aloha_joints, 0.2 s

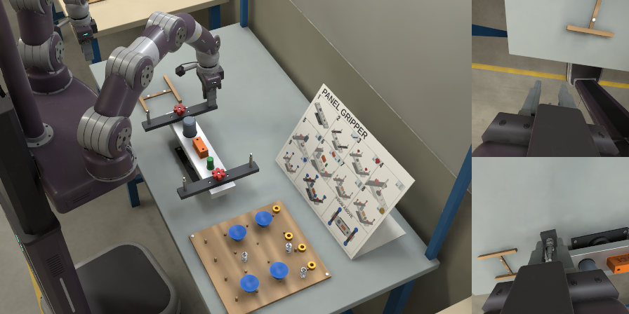R joints -28 53 23 61 0 42 40, 504 44 106, 0 0 -100, -21 -98 0, 26. L joints 48 13 38 111 0 18 -59, 261 409 166, 0 0 -100, -21 -98 0, 37. Torso joints 815. Base. Camera -271 -1192 1448, 39 54 -74, 82 -58 0
[0.830, 0.220, 0.663, 1.943, -0.005, 0.314, -1.038, 0.39, -0.481, 0.933, 0.397, 1.072, 0.004, 0.732, 0.694, 0.28, 0.815, 0.000, 0.000, 0.000]

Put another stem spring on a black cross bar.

[0.830, 0.220, 0.663, 1.944, -0.005, 0.314, -1.039, 0.39, -0.483, 0.918, 0.394, 1.080, 0.003, 0.744, 0.697, 0.28, 0.815, 0.000, 0.000, 0.000]
